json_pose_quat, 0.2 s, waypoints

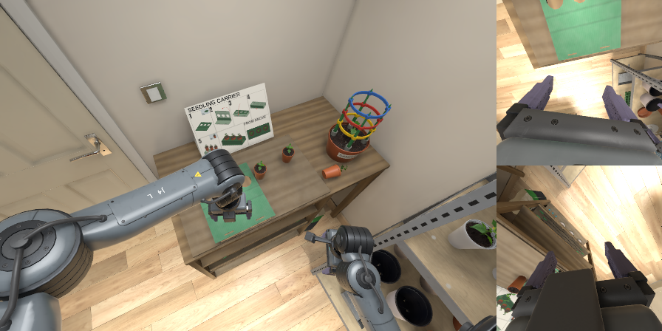R 230 -316 214, 2 0 -100, -85 52 -2, 94. L 453 -80 302, 1 -3 -100, -37 -93 2, 94. Base. Head -25 58. Camera 222 -29 970, 48 -22 -85, -42 -91 0
{"right": {"position": [0.230, -0.316, 0.214], "rotation": [0.010, -0.490, 0.872, -0.003], "gripper": 0.094}, "left": {"position": [0.453, -0.080, 0.302], "rotation": [0.013, 0.982, -0.187, 0.008], "gripper": 0.094}, "base": [0.000, 0.000, 0.000], "head": [-0.434, 1.012]}

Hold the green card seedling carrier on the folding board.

{"right": {"position": [0.231, -0.315, 0.215], "rotation": [0.011, -0.490, 0.872, -0.003]}, "left": {"position": [0.454, -0.080, 0.302]}, "base": [0.026, 0.011, -0.033]}
